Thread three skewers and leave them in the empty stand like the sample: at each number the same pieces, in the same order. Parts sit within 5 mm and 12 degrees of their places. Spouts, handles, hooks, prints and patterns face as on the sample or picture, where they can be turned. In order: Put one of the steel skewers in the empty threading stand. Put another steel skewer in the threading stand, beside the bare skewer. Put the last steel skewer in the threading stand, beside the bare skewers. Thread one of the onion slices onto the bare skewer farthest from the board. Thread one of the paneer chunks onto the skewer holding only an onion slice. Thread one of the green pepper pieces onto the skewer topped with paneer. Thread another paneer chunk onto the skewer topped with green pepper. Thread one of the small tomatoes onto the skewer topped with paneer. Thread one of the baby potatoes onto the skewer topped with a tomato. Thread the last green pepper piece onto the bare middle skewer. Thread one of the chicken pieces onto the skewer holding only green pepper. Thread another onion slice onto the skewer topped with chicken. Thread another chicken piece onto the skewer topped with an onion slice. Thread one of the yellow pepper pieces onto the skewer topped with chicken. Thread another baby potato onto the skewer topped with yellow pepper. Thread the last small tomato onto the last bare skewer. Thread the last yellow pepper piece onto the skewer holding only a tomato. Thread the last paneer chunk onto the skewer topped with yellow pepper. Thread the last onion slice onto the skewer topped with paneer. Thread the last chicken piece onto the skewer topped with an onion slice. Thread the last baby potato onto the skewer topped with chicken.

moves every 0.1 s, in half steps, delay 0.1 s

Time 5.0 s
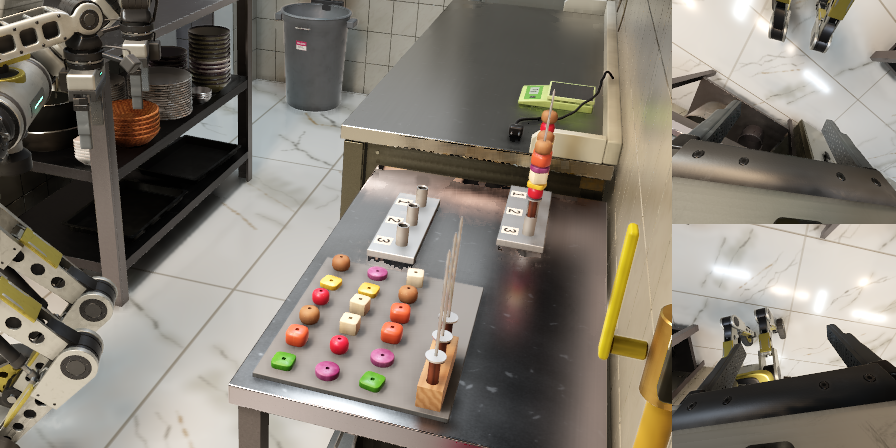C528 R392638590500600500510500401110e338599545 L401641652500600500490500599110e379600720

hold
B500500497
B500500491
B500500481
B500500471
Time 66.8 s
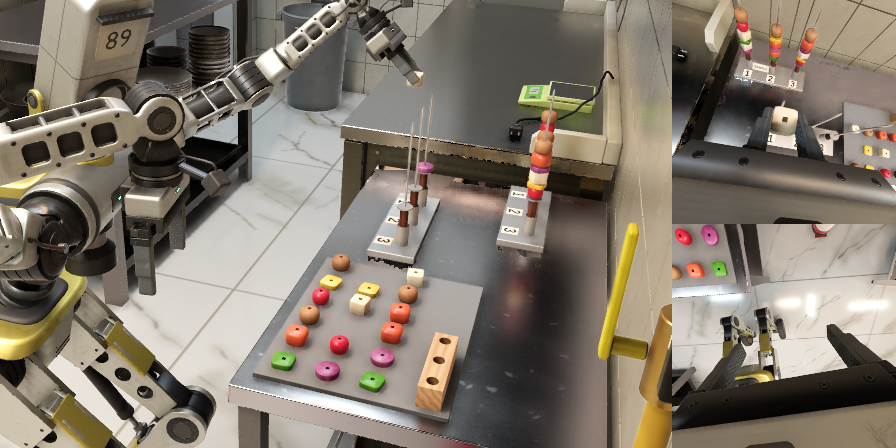C528 R447638475500600500487500401110e384598444 L548627663568571479471500404030e457634664

hold
L531502491500498500494
L555504483
L553508481
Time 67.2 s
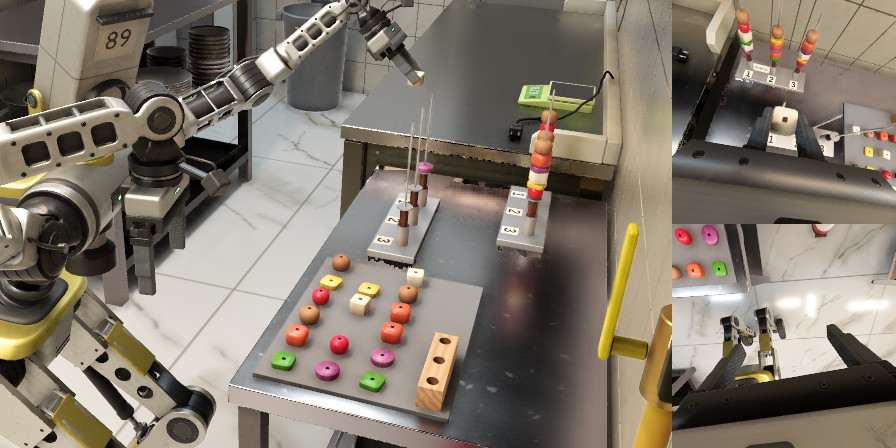C528 R447638475500600500487500401110e384598444 L550627663568570480471500404030e458633663

L532510489500500500504
L514510497
L506514500
L501518501
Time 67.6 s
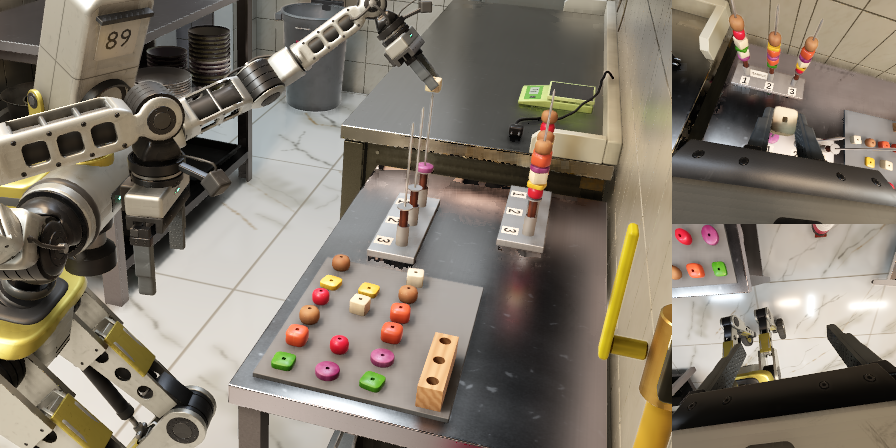C528 R447638475500600500487500401110e384598444 L558629660568571479471500404029e464631656

L500522500
L500528500
L500532503
L500524503
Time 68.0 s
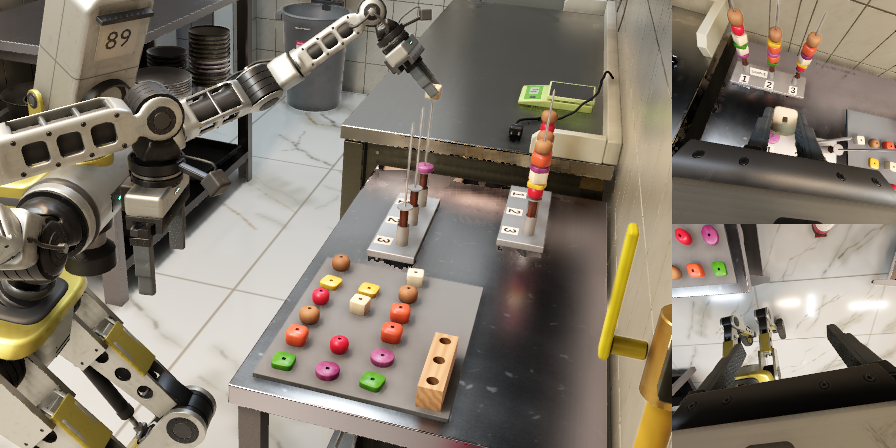C528 R447638474500600500487500401110e384598444 L559633660568570480471500404029e463634659

hold
hold
L500500500
L500504500
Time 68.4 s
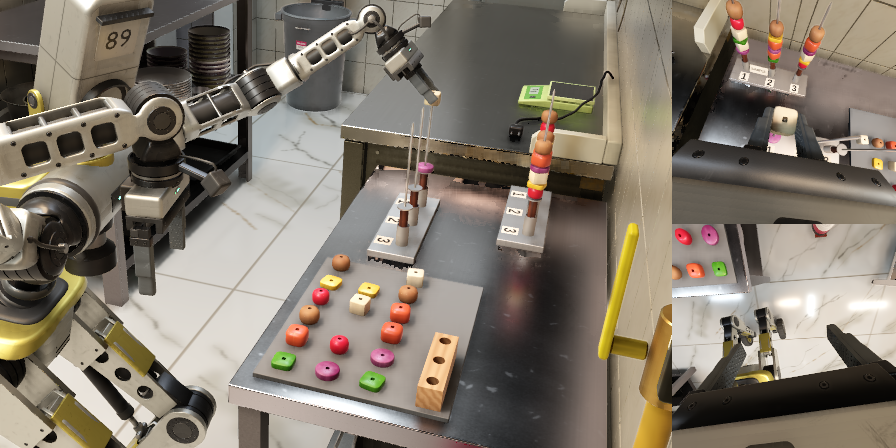C528 R447638475500600500487500401110e384598444 L559636660568571479471500404029e462636660

L500524500
L500548500
L500572500
L500586500
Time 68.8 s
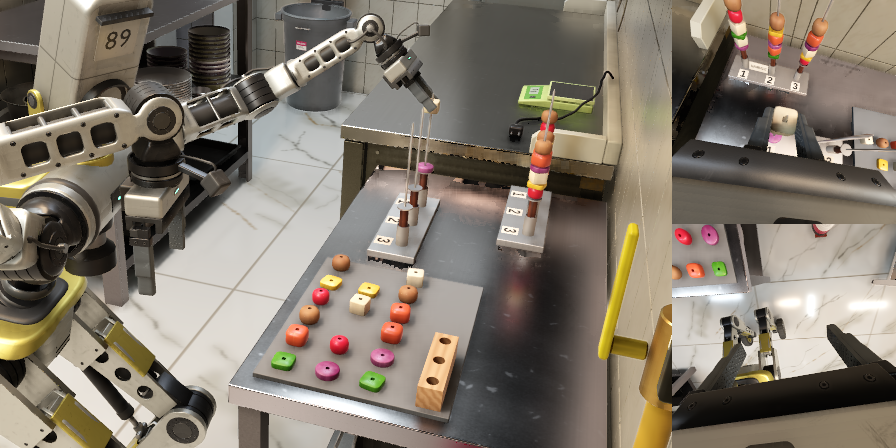C528 R447638474500600500487500401110e384598444 L559642660568570480471500404029e460640662

L501594501
L501596501
L500596500
L500592500
